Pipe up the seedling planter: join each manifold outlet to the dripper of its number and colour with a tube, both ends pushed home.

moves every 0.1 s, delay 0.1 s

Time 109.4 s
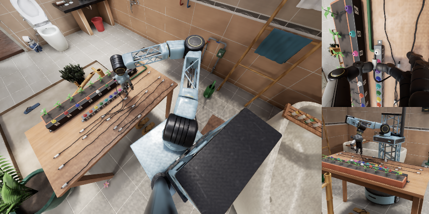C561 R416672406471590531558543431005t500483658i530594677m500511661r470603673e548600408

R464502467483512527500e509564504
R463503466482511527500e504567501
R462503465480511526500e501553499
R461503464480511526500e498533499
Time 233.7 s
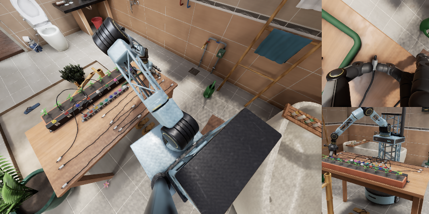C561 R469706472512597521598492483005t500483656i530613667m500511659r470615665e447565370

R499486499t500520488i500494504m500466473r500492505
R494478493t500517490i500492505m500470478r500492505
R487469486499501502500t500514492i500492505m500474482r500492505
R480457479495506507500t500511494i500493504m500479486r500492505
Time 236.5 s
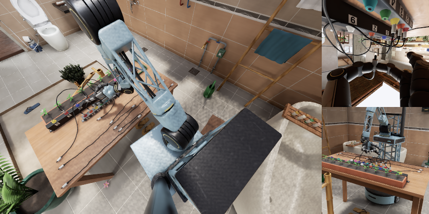C561 R373667373403523500501501400005t500483656i530594676m500511660r470594676e451539348

R497538497t500519488m500467474r500500501
R500520498i500499500
Rt500516490i500496502m500471479r500496502
Rt500513492i500492503m500475483r500493503
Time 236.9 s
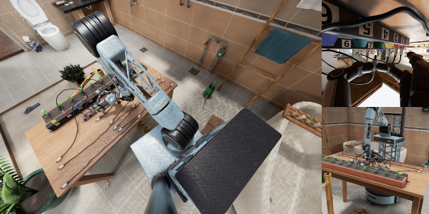C561 R371684371403523499501501400005t500483656i530594676m500511660r470595676e441554354

Rt500510494i500494502m500480487r500495502
Rt500509495i500499500m500482489r500499500
Ri500504499r500502499
Ri500505498r500504498
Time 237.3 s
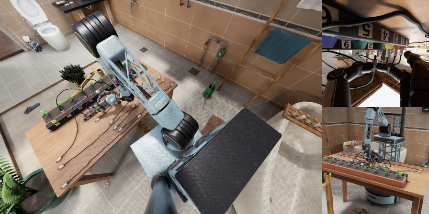C561 R371684371403523499501501400005t500482657i530588679m500511660r470589679e441554354

hold
Ri500503499r500503499
hold
hold
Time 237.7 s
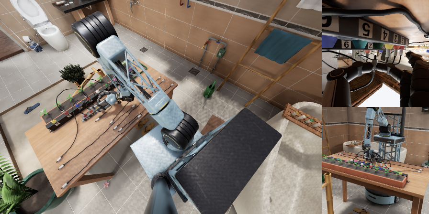C561 R371684371403523499501501400005t500482657i530593677m500511660r470593677e441554354

hold
R499503497503500500500
R498506495506500500500
R498508495
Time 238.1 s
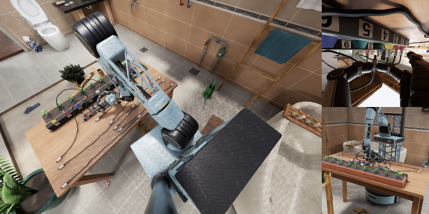C561 R371684370403523500501502400005t500482657i530594677m500511660r470594677e440554354

R499507498
R500505500
R500504500
R500504499
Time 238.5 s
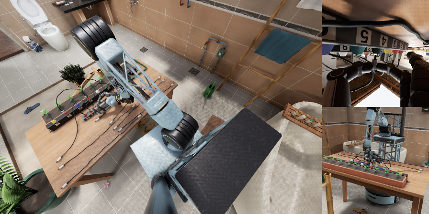C561 R370687369403523501501506400005t500482657i530594677m500511660r470594677e438557354

R501504500
R500503500
R500503500t500511494m500480487
Rt500513493m500477484r500501499
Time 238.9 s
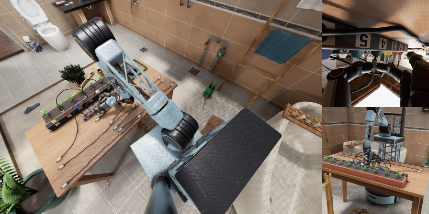C561 R370689369403523501501506400005t500482657i530594677m500511660r470594677e438558354

Rt500516491m500473481
R501502500t500518489m500470477
Rt500520487m500467474
Rt500522485m500465470
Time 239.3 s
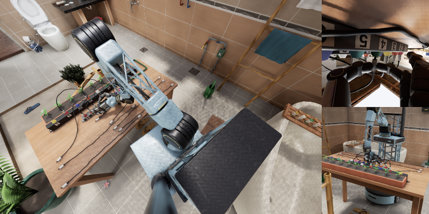C561 R370689369403523501501506400005t500482657i530594677m500511660r470595676e437558354

R501503500
R501505500t500524484m500463469
R501507500t500524485
R501507500
hold
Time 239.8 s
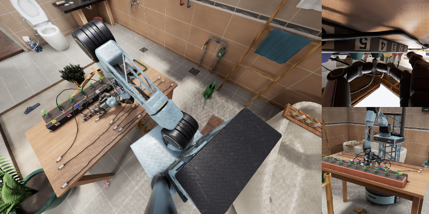C561 R370690369403522501501506400005t500483657i530594677m500511661r470595676e437559355

R501505500
R501505500500500499500
hold
Rt500518489m500470478
R501502500t500506497m500488494
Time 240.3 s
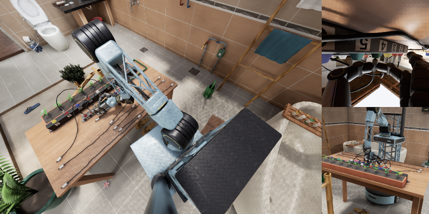C561 R370690369403523501501507400005t500483657i530594677m500511661r470595676e437559355

R500500500t500499500m500499500
Rm500501500
R499499501t500499500
R499496501499500500500m500500499
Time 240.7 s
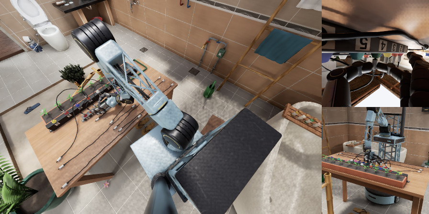C561 R370690369403523501501506400008t500482657i530594677m500512662r470595676e437559354

R499492501498501500500t500497499m500502499
R499491500497501500500t500493500i500510495m500508499r500510495
R498493500496501500500t500491500i500517491m500510498r500516491
R499496501t500495501i500517490m500507499r500517491
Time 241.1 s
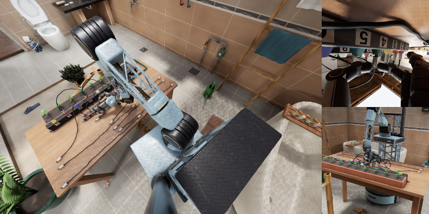C561 R370687370403523501500504400013t500479657i530596676m500515661r470596675e438556354

Rt500499501i500516489m500502500r500515490
Rt500502500i500514489r500513491
Rt500503500i500512491r500511491
Rt500504500i500508493m500498500r500509493
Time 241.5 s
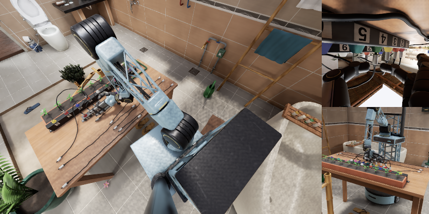C561 R370686370403523501499501400024t500475658i530616663m500522660r470616664e439555354

R498501500t500505501m500495500r500505496
R497501501m500495500
Rt500504500m500495500
Rt500504500m500495500
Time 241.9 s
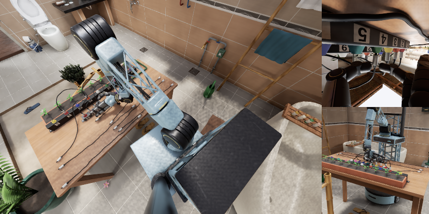C561 R369687370403523501499501400015t500479658i530620661m500518660r470625656e439556354

Rm500495500
Rt500504500m500495500
Rt500504500m500499500
Rt500506496i500503497m500489494r500498502
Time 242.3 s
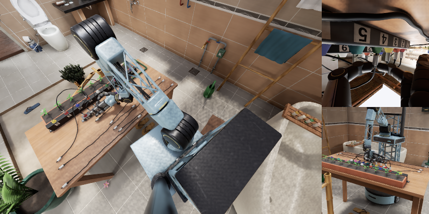C561 R369687370403523501499501400007t500483659i530619662m500513661r470625657e439556354

R502500499t500512492i500499500m500479486r500494505
R503501498t500516488i500496503m500472479r500491508
R503504499t500518488i500495504m500471479r500492507
R502507500t500520487i500496503m500469477r500492506
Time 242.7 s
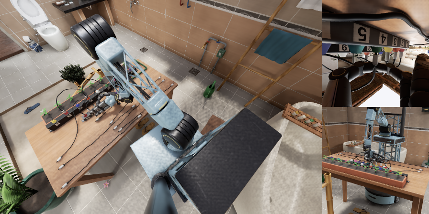C561 R369686370403523501499501400001t500485657i530614666m500510659r470620661e439556354

R501510500t500521485i500497502m500466473r500492506
R501512500t500522486r500494505
R501515500
R501515500t500522485i500501499r500499500
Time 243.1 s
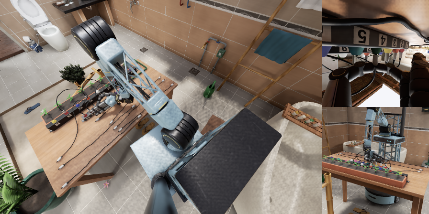C561 R369688370403523501499502400000t500486656i530607671m500510659r470609670e438557355

R503517500r500497501
R503518500r500495503
R503514500r500493504
R502509500i500504497r500493504
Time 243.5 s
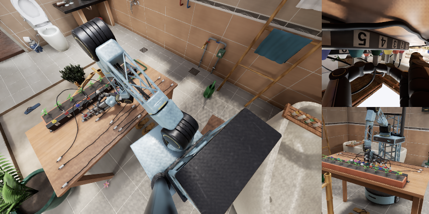C561 R369688370403523501500502400000t500487656i530604673m500510659r470606671e437558355

R502508499499500500500
hold
hold
R501504500
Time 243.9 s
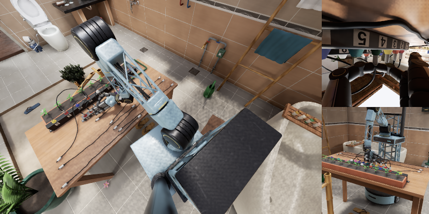C561 R369688370403523501500502400000t500487656i530602674m500510659r470599675e438557354

R500500500
R500498500
R500497500
Rt500519488i500505497m500468477r500497501
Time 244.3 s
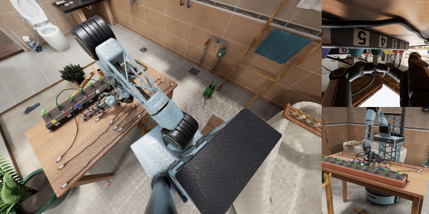C561 R369688369403524501500501400000t500487656i530602674m500510659r470599675e439556354

Rt500516490i500502499m500472481r500494503
Rt500513492m500477485
Rt500515491i500503498m500475483
Rt500517489i500503498m500472480r500500499
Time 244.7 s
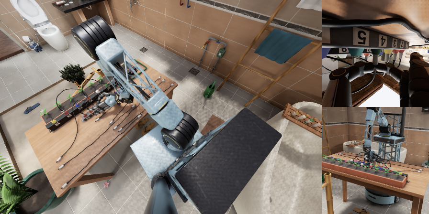C561 R369687369403523501500501400000t500486657i530603673m500510659r470595677e439557354

Rt500518488i500503498m500471478r500502499
Rt500509494i500509494m500482487r500510495
R501499500t500492500i500510493m500505497r500522487
Rt500479502i500516488m500523500r500521487
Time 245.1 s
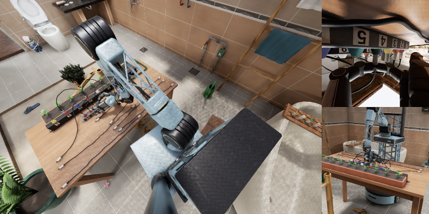C561 R369687369403523501499501400000t500486657i530605673m500510659r470596676e439557354

Rt500476503m500526501r500516489
Rt500480503m500522503r500514489
Rt500490501i500507494m500510501
R500501500m500502500
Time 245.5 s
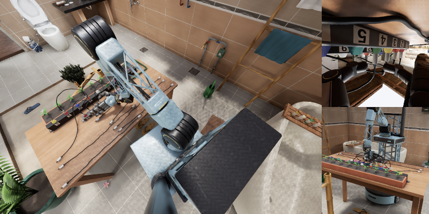C561 R369687370403523501500501400043t500466659i530616665m500532660r470618662e439557354

Ri500505496
R500500500t500501499
R500498500t500501499i500505496
R502496500i500505496
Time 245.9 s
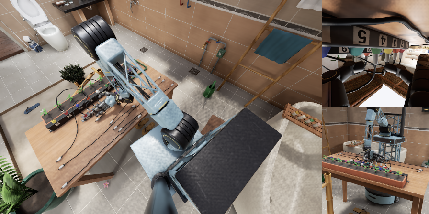C561 R369687370403523501500501400049t500462659i530619662m500535660r470625657e439557354

R505493500i500504496
R516487500499500499500
R527478499497500498500i500504497
R535465497497494497500i500505496
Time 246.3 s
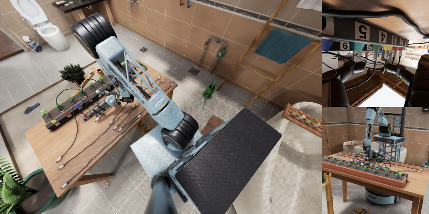C561 R372684369403524501500501400048t500463658i530621660m500535660r470625657e441553353

R535454495497487497500i500504497
R525446492501480496500i500501499
R513443489506476495500
R500444486512473495500
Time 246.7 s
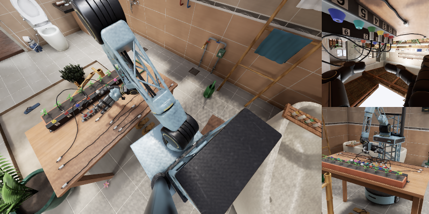C561 R385667367405528486514498401048t500463658i530625657m500535660r470625657e456536348

R494448485516473494500
R490453486519473493500
R488456485521474493500
R486461483523476492500
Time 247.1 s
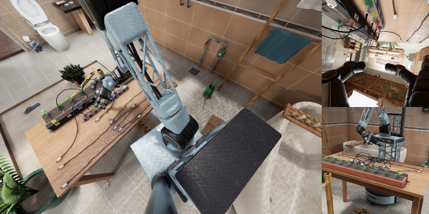C561 R384646360419542459550514415048t500463658i530625657m500535660r470625657e468519333

R484465479524477492500
R481474474524478492500
R479486471523478491500
R481506473522479489500
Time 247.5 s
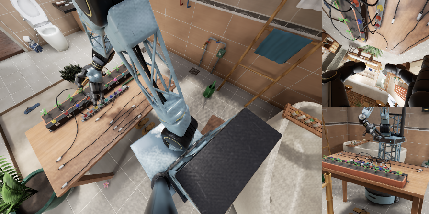C561 R378632352440565453577531444048t500463658i530625657m500535660r470625657e475511318

R484524477522480487500e477505478
R487538483522480486500
R490545487523480486500
R493550491524480487500
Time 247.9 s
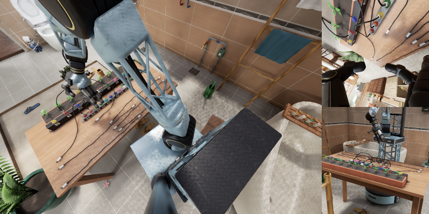C561 R372641342466586463594528481048t500463658i530625657m500535660r470625657e467512308

R495553492524480488500
R496558492523480489500
R497563493522479489500
R498566495518481490500
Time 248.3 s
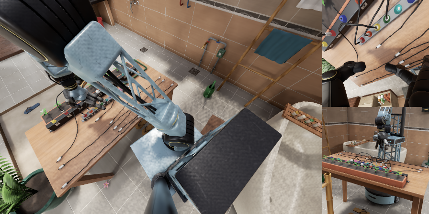C561 R370663339490599487598512517048t500463658i530625657m500535660r470625657e451520299

R498568495512486491500
R499559497506492493500e458539484
R500544498502497495500e466534483
R501524499500499497500e480521487
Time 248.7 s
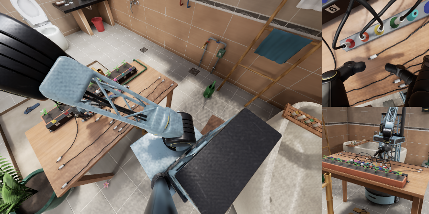C561 R369689338504600504592494538048t500463658i530625657m500535660r470625657e432535291

R501509500e492509493
hold
hold
R501508499m500499500e495506496
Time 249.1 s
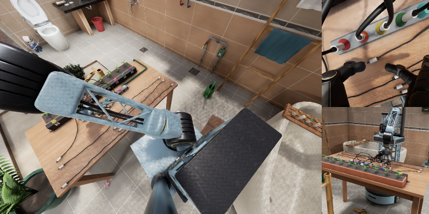C561 R369695338507600505592492539048t500463658i530625657m500535660r470625657e427541287

R501517500500499500500t500504500m500496500e489512492
R501522500500498500500m500495500e486516489
R501520501t500504500m500495500e487516490
R501517501500499501500t500503500m500495500e490514492
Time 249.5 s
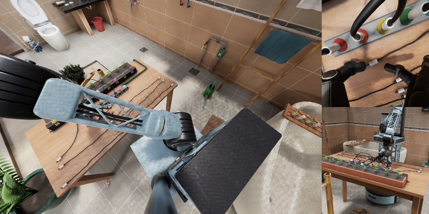C561 R370701338507600505591492540043t500465658i530625657m500532660r470625657e424545285

R500514501t500501500m500499500e492512494
R500508500t500506498i500497503m500492497r500497503
Rt500501500i500499500m500499500r500500501
Rm500499500
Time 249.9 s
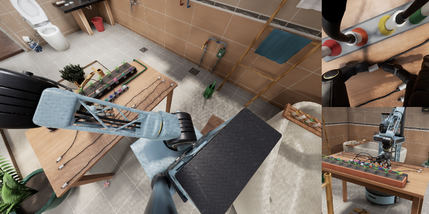C561 R369706338506600505591493541036t500469657i530625657m500527659r470625657e420550282

Rt500506499i500498501m500491497r500498502
Rt500511496i500497503m500482491r500494505
R501502501t500511496i500495504m500483492r500490508
R501502501t500498502i500508493m500509504r500503497
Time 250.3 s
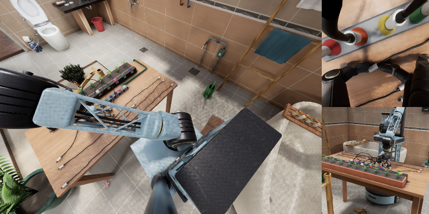C561 R370706338506600505591493541021t500474656i530618663m500518656r470622660e420550282

R500503500t500493504i500506494m500517508e496505494
Rt500491505i500508493m500518508
R499503499t500490505i500503497m500507502
Rt500490505m500502501
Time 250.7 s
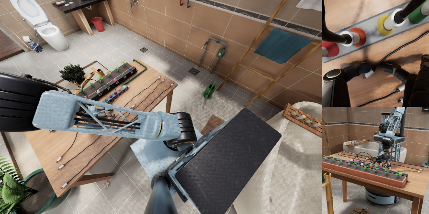C561 R370707338506600505591493541026t500476655i530623659m500526660r470624658e419551281

Rt500490506
Rt500490506m500500501
R501504497499503499500t500489506m500501501
R504504495498506498500t500488506
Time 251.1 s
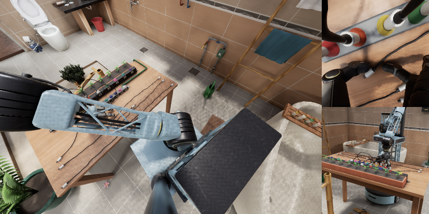C561 R370707338505600504591493541030t500474656i530624657m500527660r470625657e419550281

R505504493497508498500m500501500
R506504492497509498500t500490506
R507505492497509497500m500500499
R507505491497508497500
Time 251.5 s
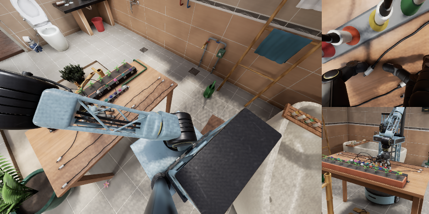C561 R371706337506600500595494531037t500468658i530624657m500528661r470625657e420550282

R506506493498505497500
Rt500496504
Rt500498504
Rt500499503
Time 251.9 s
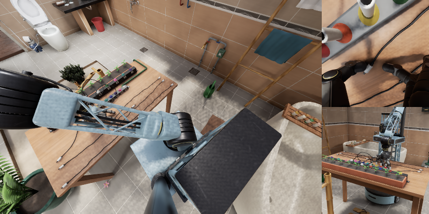C561 R373706335507600497597494523039t500465659i530624657m500528660r470625657e420549282

Rt500500503
Rt500500502m500499500
R501506496497503497500t500505500m500496500
R499505494494507497500t500506499m500495500
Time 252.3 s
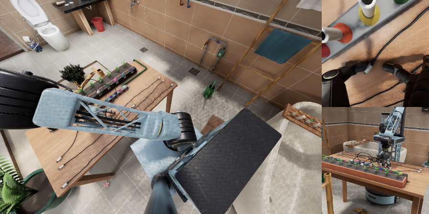C561 R373706335507600497597494523038t500466659i530624657m500527660r470625657e420549282

R497504494492509497500m500495500
R497503495492509497500t500504500m500495500
R496501495491510497500m500495500
R496500495491510497500t500502501m500495500
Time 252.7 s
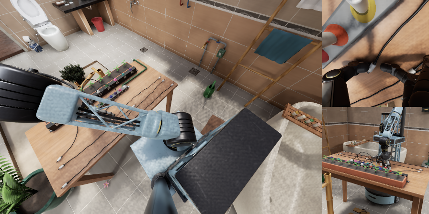C561 R371706333508599485599493511025t500473656i530624657m500521660r470625657e419551286

R497501497494507498500t500502501m500495500
R499501498t500503501m500495500
Rt500503501m500495500
R500501499t500504501m500495500
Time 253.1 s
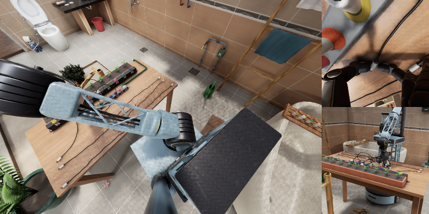C561 R370706332509597478600492503016t500476657i530624657m500516660r470625657e418553290

Rt500504501m500495500
Rt500504500m500495500
Rt500506497i500498502m500490494r500498502
Rt500514491i500493506m500477483r500493506
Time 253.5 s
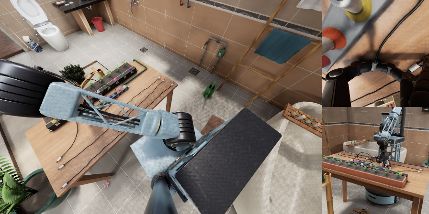C561 R370706332509597478600492503009t500479658i530624657m500512660r470625657e418553290

Rt500522485m500467472
Ri500492506m500468474r500492506
R500499500t500524485i500492506m500466474r500492506
R500496500i500492506r500492506
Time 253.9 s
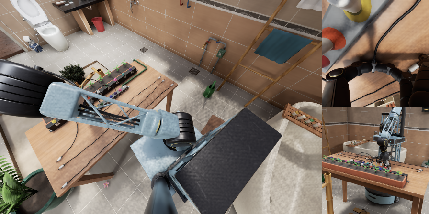C561 R370706332509597478600492503006t500481657i530617663m500510658r470617663e418553290

R500492499t500523485i500492505m500467474r500492505
R500488499t500519487i500492505m500470477r500492505
R500483500t500516490i500492505m500474482r500492505
R500479501t500513492i500492505m500479486r500492505
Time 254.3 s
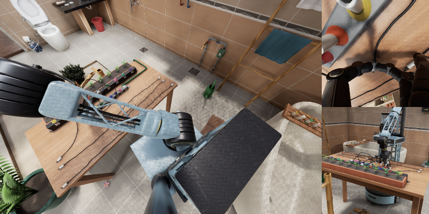C561 R370703331509597478600492503005t500481657i530607670m500510660r470607670e419551290

R500479501t500510494i500492505m500483489r500492505
R501483500i500492504r500491504
R500490500i500495502r500495502
R500496500
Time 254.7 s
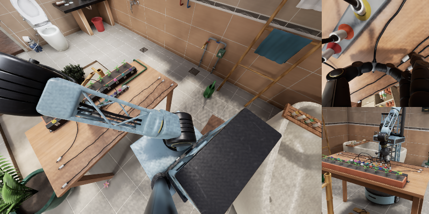C561 R370695331509597478600492503006t500481657i530598675m500510660r470597676e422546288

Ri500498501r500498501
hold
hold
R500497500
R500492500
